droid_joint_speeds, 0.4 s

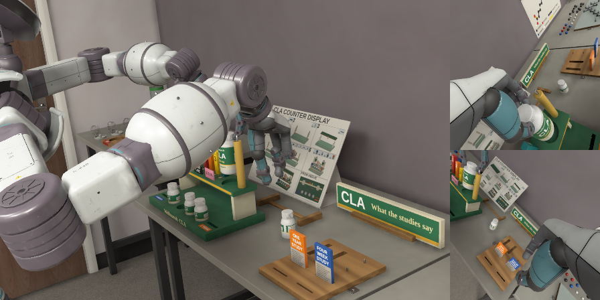R joints 149 104 -110 116 93 -70 -7, 518 -564 332, 0 0 -100, 94 35 0, 15, tips 22 34 153, 23 83 155, 9 54 93. L joints 115 32 -90 109 67 -63 46, 697 -73 290, 0 0 -100, -80 60 0, 35, tips 22 -30 153, 34 -85 154, 9 -86 154. Torso joints 481. Base. Camera -136 -1506 744, 47 83 -29, 85 -52 -10

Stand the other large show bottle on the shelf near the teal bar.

[-0.01, 0.00, -0.01, 0.00, -0.01, 0.01, 0.00, 0.88, 0.000, 0.000, 0.000, 0.000, 0.000, 0.000, 0.000, 0.000, 0.000, -0.08, 0.00, -0.04, 0.00, -0.10, 0.05, 0.03, 0.83, 0.000, 0.000, 0.000, 0.000, 0.000, 0.000, 0.000, 0.000, 0.000, 0.003, 0.000, 0.000, 0.000]
